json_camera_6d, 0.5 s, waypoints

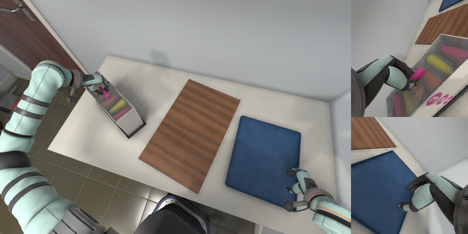R 400 226 564, 5 42 90, 36 -85 38, 38, tips 13 14 105, 18 64 105, 3 65 106. L -305 -110 683, 4 40 92, -76 60 -23, 10, tips 14 -27 105, 18 -50 105, 4 -49 106. Base. Camera 760, -5 -42 -91
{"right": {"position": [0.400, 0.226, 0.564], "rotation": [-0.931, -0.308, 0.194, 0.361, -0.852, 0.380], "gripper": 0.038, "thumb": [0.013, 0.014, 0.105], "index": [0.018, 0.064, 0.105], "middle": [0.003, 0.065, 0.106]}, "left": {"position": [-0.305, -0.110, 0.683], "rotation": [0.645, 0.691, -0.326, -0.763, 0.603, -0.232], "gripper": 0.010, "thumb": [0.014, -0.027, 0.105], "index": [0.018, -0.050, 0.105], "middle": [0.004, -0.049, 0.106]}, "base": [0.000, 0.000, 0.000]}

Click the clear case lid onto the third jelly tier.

{"right": {"position": [0.400, 0.226, 0.564], "rotation": [-0.931, -0.309, 0.192, 0.361, -0.852, 0.380], "gripper": 0.038, "thumb": [0.013, 0.014, 0.105], "index": [0.018, 0.064, 0.105], "middle": [0.003, 0.065, 0.106]}, "left": {"position": [-0.304, -0.110, 0.683], "rotation": [0.645, 0.691, -0.326, -0.763, 0.603, -0.233], "gripper": 0.012, "thumb": [0.013, -0.025, 0.104], "index": [0.018, -0.051, 0.105], "middle": [0.003, -0.050, 0.105]}, "base": [0.000, 0.000, 0.000]}
